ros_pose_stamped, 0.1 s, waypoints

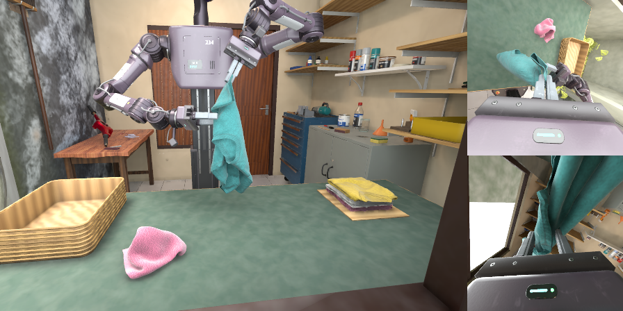R 476 36 355, 27 96 1, -84 24 -48, 42. L 485 83 486, 17 -47 -87, 5 -88 48, 3. Base. Camera 1298 -14 453, -95 13 -27, 13 99 0
right_pose: {position: {x: 0.4761, y: 0.0355, z: 0.3554}, orientation: {x: -0.551, y: 0.440, z: 0.275, w: 0.654}}
right_gripper: {position: 0.0421}
left_pose: {position: {x: 0.4849, y: 0.0826, z: 0.4860}, orientation: {x: 0.965, y: 0.045, z: 0.077, w: 0.245}}
left_gripper: {position: 0.0028}
base: {forward: 0.0000, left: 0.0000, turn_left: 0.000}

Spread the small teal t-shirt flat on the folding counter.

right_pose: {position: {x: 0.4773, y: 0.0412, z: 0.3557}, orientation: {x: -0.551, y: 0.441, z: 0.276, w: 0.652}}
left_pose: {position: {x: 0.4848, y: 0.0827, z: 0.4862}, orientation: {x: 0.965, y: 0.048, z: 0.075, w: 0.245}}
left_gripper: {position: 0.0045}
base: {forward: -0.0001, left: 0.0002, turn_left: 0.000}
